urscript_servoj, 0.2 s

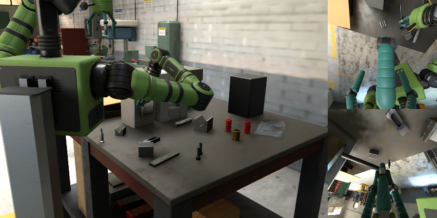R joints 58 56 -40 115 -83 97 -78, 428 -191 1187, 3 40 -92, -74 -61 -29, 14. L joints 148 -8 -118 46 154 -109 50, 411 -42 1480, 0 0 -100, 0 -100 0, 102. Torso joints 893. Camera -786 -473 1515, 95 14 -28, 14 -99 1
servoj([1.0136, 0.9839, -0.6987, 2.0119, -1.4553, 1.6978, -1.3639]) # right
rq_move(220) # right
servoj([2.5829, -0.1419, -2.0668, 0.8031, 2.6936, -1.9025, 0.8740]) # left
rq_move(0) # left
set_torso([0.893])

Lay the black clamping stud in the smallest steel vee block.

servoj([0.9452, 0.8463, -0.7718, 2.0575, -1.5883, 1.5699, -1.3747]) # right
rq_move(255) # right
